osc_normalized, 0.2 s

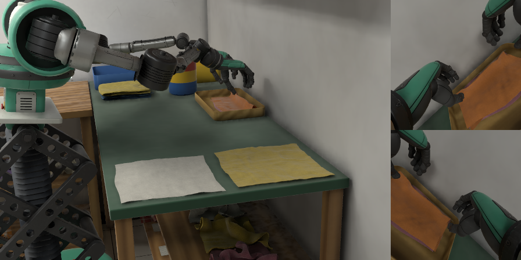R 709 11 100, 33 -1 -94, 94 8 33, 37, tips 15 21 125, 21 73 125, 4 73 126, -12 74 121, -28 75 109. L 737 175 100, 33 -9 -94, -87 36 -34, 37, tips 15 -21 124, 21 -73 125, 4 -73 126, -13 -74 122, -28 -75 109. Base. Camera -88 -1597 533, 34 89 -31, 93 -37 -4

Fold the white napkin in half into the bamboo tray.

[-0.098, -0.004, 0.066, -0.002, 0.057, 0.000, 0.13, 0.000, -0.008, 0.000, 0.000, 0.009, 0.000, 0.000, 0.010, 0.000, 0.000, 0.010, 0.000, 0.000, 0.009, 0.000, -0.103, -0.007, 0.072, 0.014, 0.059, 0.009, 0.12, 0.000, 0.014, 0.000, 0.000, -0.009, 0.000, 0.000, -0.011, 0.000, 0.000, -0.010, 0.000, -0.005, -0.011, 0.000, 0.000, 0.000, 0.000]
